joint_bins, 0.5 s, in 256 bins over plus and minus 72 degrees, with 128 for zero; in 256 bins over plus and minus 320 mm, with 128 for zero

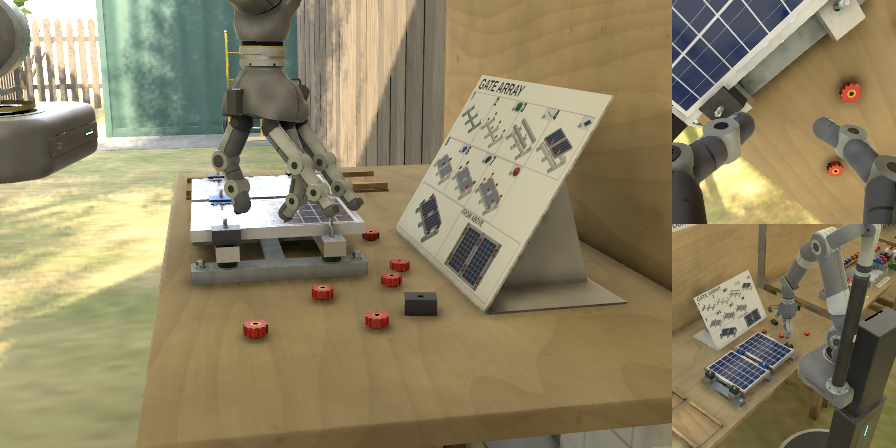R joints -15 16 -24 131 -1 40 6, 442 -49 120, -2 -2 -100, 85 -53 -1, 51, tips 0 -38 176, 30 122 159, 0 36 178, -30 125 157. Torso joints 804. Base. Camera 555 -1069 348, -2 97 -25, 100 1 -1

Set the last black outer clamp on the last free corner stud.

125 154 111 99 146 149 195 87 128 128 128 128 128 128 128 128 128 128 128 128 128 128 128 128
